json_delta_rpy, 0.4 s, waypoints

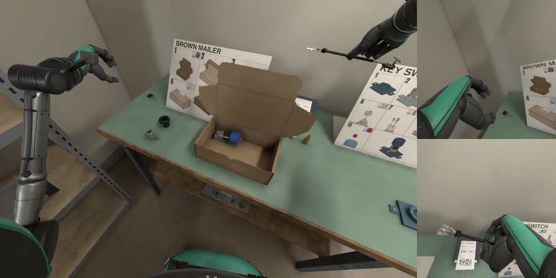R 686 -328 1090, 23 34 -91, 78 -63 -4, 0, tips 18 36 106, 20 53 108, 7 45 63, -10 43 56, -22 42 51. L 572 390 1065, 64 -12 -76, -74 -38 -56, 40, tips 15 -20 124, 23 -74 125, 6 -74 125, -10 -40 66, -21 -39 60. Base. Head 9 43. Camera 126 12 1311, 64 11 -76, 15 -99 -2

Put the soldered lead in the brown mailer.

{"right": {"position": {"x": 0.4, "y": 0.2, "z": 0.4}, "rotation": {"roll": -0.1, "pitch": -0.3, "yaw": 0.0}, "thumb": {"thumb_x": 0.9, "thumb_y": 4.2, "thumb_z": -1.6}, "index": {"index_x": 0.4, "index_y": -4.4, "index_z": -2.7}, "middle": {"middle_x": 0.0, "middle_y": 0.1, "middle_z": 0.0}, "ring": {"ring_x": 0.6, "ring_y": -1.2, "ring_z": 0.3}, "little": {"little_x": 0.7, "little_y": -0.8, "little_z": 0.6}}, "left": {"position": {"x": 0.8, "y": 0.7, "z": -0.5}, "rotation": {"roll": 0.2, "pitch": -0.1, "yaw": -0.2}, "thumb": {"thumb_x": 0.1, "thumb_y": -0.6, "thumb_z": 0.0}, "index": {"index_x": 0.0, "index_y": -0.1, "index_z": 0.0}, "middle": {"middle_x": -0.1, "middle_y": 0.8, "middle_z": 0.2}, "ring": {"ring_x": 0.0, "ring_y": -0.8, "ring_z": -0.4}, "little": {"little_x": 0.6, "little_y": -0.1, "little_z": -0.6}}, "base": {"forward": 7.9, "left": 82.2, "turn_left": -11.9}, "head": {"pan": -0.1, "tilt": 0.0}}
